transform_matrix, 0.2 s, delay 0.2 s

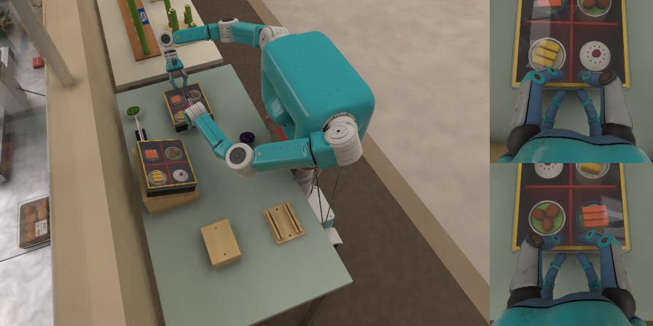R 412 -480 56, -3 65 -76, 72 -51 -46, 32, tips 0 -23 123, 24 0 123, 0 22 123, -22 0 123. L 403 -254 55, 2 -64 -77, -67 -58 46, 32, tips 0 23 123, 25 0 123, 0 -22 123, -21 0 123. Base. Camera 482 773 1107, -16 -56 -81, -95 32 -3
right matrix: 0.692 0.721 -0.027 0.412 0.560 -0.514 0.649 -0.480 0.455 -0.464 -0.760 0.056; gripper: 0.032; thumb: 0.000 -0.023 0.123; index: 0.024 0.000 0.123; middle: 0.000 0.022 0.123; ring: -0.022 0.000 0.123
left matrix: 0.740 -0.673 0.020 0.403 -0.508 -0.577 -0.639 -0.254 0.441 0.463 -0.769 0.055; gripper: 0.032; thumb: 0.000 0.023 0.123; index: 0.025 0.000 0.123; middle: 0.000 -0.022 0.123; ring: -0.021 0.000 0.123
base: 0.000 0.000 0.000

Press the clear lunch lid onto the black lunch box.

right matrix: 0.696 0.717 -0.036 0.412 0.560 -0.511 0.652 -0.478 0.449 -0.473 -0.758 0.045; thumb: 0.000 -0.024 0.123; index: 0.022 0.000 0.124
left matrix: 0.744 -0.669 0.015 0.404 -0.510 -0.581 -0.634 -0.255 0.433 0.464 -0.773 0.045; gripper: 0.033; index: 0.023 0.000 0.123; middle: 0.000 -0.023 0.123; ring: -0.023 0.000 0.123
